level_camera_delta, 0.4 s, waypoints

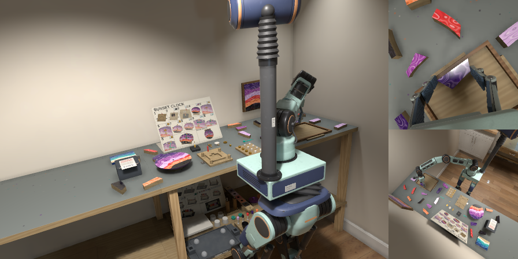R 604 591 1670, -4 97 26, 100 3 4, 95. Base. Camera 648, -3 33 94, 99 11 0

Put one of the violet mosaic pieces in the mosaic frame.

R500510499500500500490 B500500500
